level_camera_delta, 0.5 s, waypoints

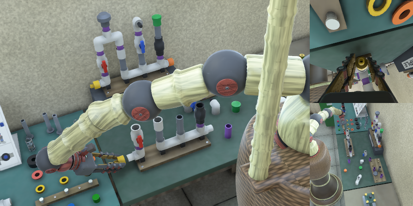R -236 1036 888, 65 62 44, -37 -25 89, 33. Base. Camera 1087, -6 65 76, 100 9 0

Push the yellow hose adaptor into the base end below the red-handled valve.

R514502506499500500468 B500500500
